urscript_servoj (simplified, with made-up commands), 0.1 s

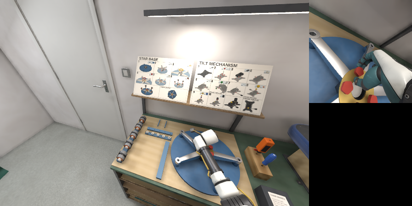R joints 10 25 81 -3 -65 50, 467 -480 107, -1 0 -100, 67 -74 -1, 29, tips 15 25 124, 24 69 126, 6 69 126, -10 41 66, -21 39 60. Torso joints 437. Base. Head -13 35. Camera 77 -24 817, 80 -18 -58, -22 -98 0
servoj([0.1675, 0.4372, 1.4069, -0.0463, -1.1423, 0.8659])
rq_move(178)
set_thumb([0.015, 0.025, 0.124])
set_index([0.024, 0.069, 0.126])
set_middle([0.006, 0.069, 0.126])
set_ring([-0.010, 0.041, 0.066])
set_little([-0.021, 0.039, 0.060])
set_torso([0.437])
set_base([0.000, 0.000, 0.0000])
set_head([-0.2221, 0.6144])

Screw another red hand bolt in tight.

servoj([0.0966, 0.5667, 1.4631, 0.3238, -0.9697, 0.4172])
set_base([0.000, 0.000, 0.0003])
